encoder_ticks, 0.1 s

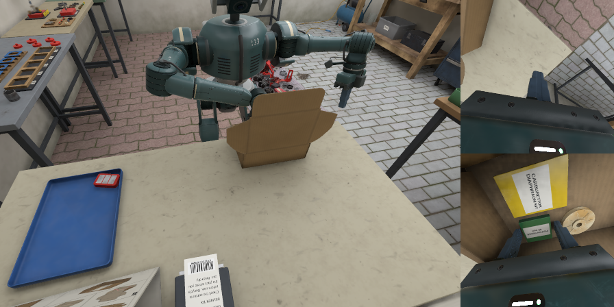R joints 101 16 -105 99 -94 75 -96, 460 -11 18, 21 0 -98, 1 100 0, 65. L joints 94 77 -73 120 -85 101 -111, 387 338 139, 17 0 -98, -41 91 -7, 0. Torso joints 251. Base. Camera 983 -228 618, -66 15 -73, 21 98 1
3194,2230,854,3175,978,2904,959,65,3120,2923,1220,3418,1078,3194,780,0,251,0,0,2048

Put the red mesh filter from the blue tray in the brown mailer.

3205,2233,863,3176,990,2915,955,65,3120,2924,1220,3419,1077,3194,780,0,251,0,0,2048
